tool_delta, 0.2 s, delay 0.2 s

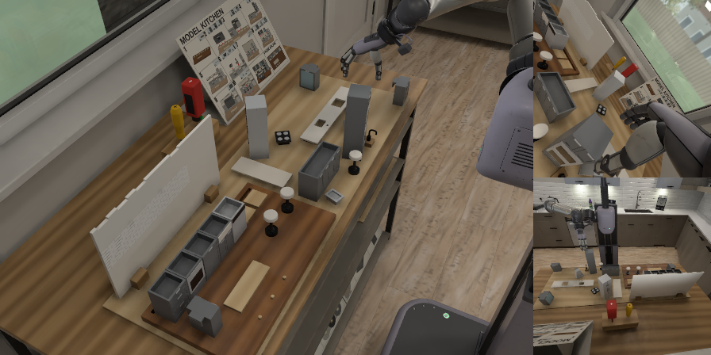R 214 729 1128, -1 100 0, -96 -1 27, 69, tips 12 -1 105, 18 80 105, 4 80 105, -11 81 102. Base. Camera 993, -3 69 72, 100 4 0

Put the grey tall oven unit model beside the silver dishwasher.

R502503501500499500499t500500500i500500500m499500500r500500500 B501502500
